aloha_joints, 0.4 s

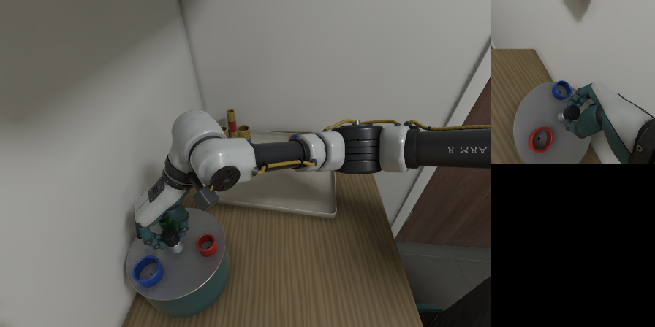R joints 32 63 85 54 -76 10, 513 -607 908, -1 -1 -100, 96 -27 0, 24, tips 14 28 124, 24 67 125, 6 67 125, -10 40 61, -21 40 55. Torso joints 240. Base. Camera 520 -284 1325, -39 -63 -67, -80 59 -9
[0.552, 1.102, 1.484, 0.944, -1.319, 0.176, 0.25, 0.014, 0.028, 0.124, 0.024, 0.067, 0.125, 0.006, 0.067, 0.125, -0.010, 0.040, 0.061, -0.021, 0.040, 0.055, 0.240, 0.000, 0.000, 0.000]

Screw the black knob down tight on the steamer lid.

[0.761, 0.764, 1.417, 0.144, -1.699, 0.851, 0.10, 0.017, 0.047, 0.118, 0.023, 0.057, 0.123, 0.005, 0.057, 0.121, -0.010, 0.041, 0.058, -0.021, 0.041, 0.052, 0.240, 0.000, 0.000, 0.000]
